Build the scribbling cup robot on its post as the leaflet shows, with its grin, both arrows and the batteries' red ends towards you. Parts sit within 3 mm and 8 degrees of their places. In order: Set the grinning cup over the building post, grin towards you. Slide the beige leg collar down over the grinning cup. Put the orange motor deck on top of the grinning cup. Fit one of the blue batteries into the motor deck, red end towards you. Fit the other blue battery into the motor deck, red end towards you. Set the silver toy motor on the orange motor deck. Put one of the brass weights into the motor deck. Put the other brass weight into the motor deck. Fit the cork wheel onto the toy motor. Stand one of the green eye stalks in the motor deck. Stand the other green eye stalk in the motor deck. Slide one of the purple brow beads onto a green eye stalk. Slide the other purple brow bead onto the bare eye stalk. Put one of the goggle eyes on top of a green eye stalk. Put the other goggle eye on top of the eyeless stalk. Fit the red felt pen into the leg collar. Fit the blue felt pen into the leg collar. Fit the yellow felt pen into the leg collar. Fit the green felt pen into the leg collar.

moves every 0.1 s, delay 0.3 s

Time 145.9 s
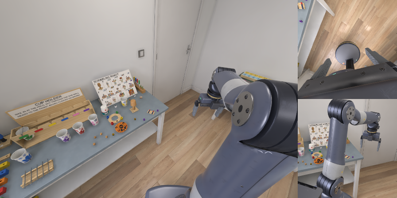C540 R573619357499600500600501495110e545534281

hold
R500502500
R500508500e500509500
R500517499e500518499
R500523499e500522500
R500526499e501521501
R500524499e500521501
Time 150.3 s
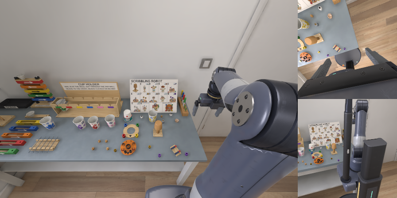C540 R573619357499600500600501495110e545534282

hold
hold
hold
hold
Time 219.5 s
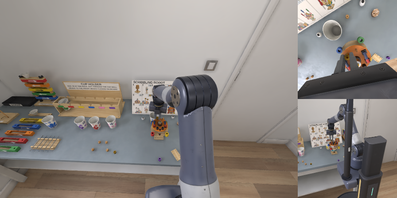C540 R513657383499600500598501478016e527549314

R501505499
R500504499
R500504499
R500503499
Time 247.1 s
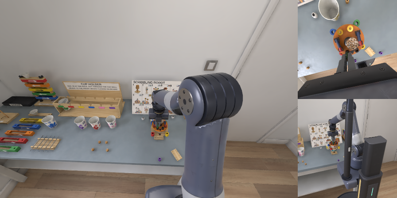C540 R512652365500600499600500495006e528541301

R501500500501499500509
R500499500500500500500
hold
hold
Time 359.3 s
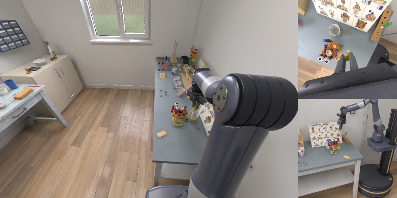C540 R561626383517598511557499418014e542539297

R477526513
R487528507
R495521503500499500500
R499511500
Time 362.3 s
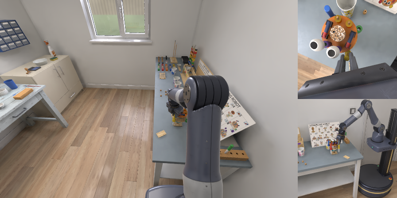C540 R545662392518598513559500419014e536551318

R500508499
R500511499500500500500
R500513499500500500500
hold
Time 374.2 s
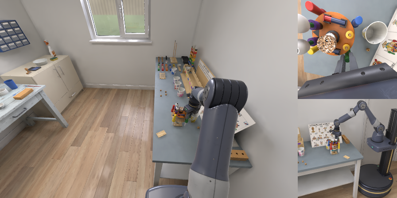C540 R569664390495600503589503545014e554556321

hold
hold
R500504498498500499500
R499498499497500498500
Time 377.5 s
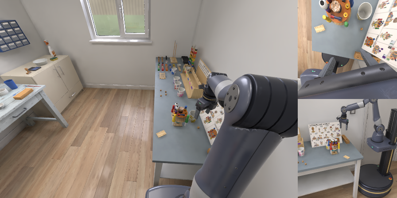C540 R575629366500600500589500545080e548538292

hold
hold
hold
hold
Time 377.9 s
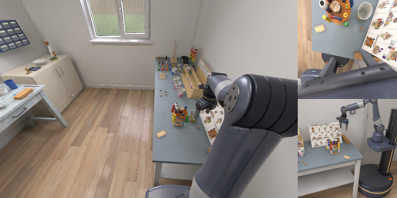C540 R575629366500600500589500545080e548538292

done
